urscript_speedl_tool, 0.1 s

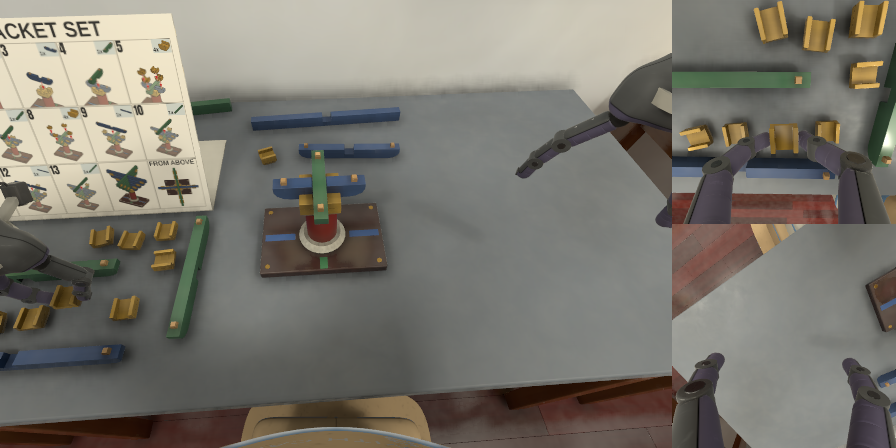R 294 278 244, 0 100 0, -87 1 49, 126, tips 0 -74 146, 0 74 147. L -366 412 175, 0 100 1, 99 0 13, 25, tips 0 21 146, 0 -20 146. Base. Head 0 54. Camera 467, 0 82 58, 100 0 0

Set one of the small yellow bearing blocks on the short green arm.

speedl(in_tool([0.000, 0.000, 0.000, 0.00, 0.00, 0.00]), a=5) # right
rq_move(0) # right
set_thumb([0.000, 0.000, 0.000]) # right
set_index([0.000, 0.000, 0.000]) # right
speedl(in_tool([0.019, 0.187, -0.099, 0.00, 0.00, 0.00]), a=5) # left
rq_move(234) # left
set_thumb([0.000, 0.000, 0.000]) # left
set_index([0.000, 0.000, 0.000]) # left
set_base([0.000, 0.000, 0.00])
set_head([0.00, 0.00])
